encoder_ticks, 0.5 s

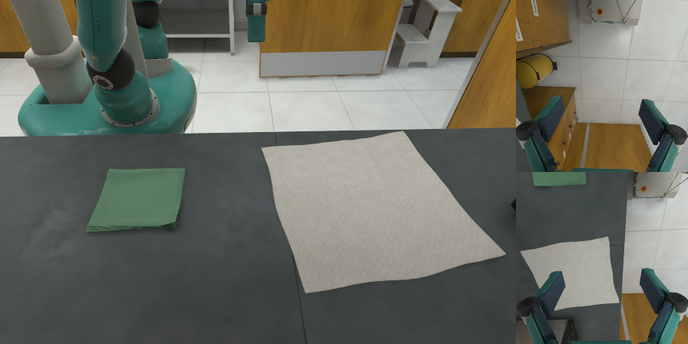R joints 13 11 56 -20 108 -21, 396 -433 1147, 0 0 -100, 0 100 0, 96. L joints -44 37 60 -14 97 44, 435 -54 1090, 0 0 -100, 0 100 0, 96. Torso joints 449. Camera 368 -983 1350, 5 73 -69, 100 -5 2
2201,2171,2682,1815,3271,1813,96,1552,2470,2727,1884,3152,2543,96,449

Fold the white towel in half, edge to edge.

2247,2227,2676,1818,3189,1766,86,1552,2469,2730,1884,3151,2543,96,449
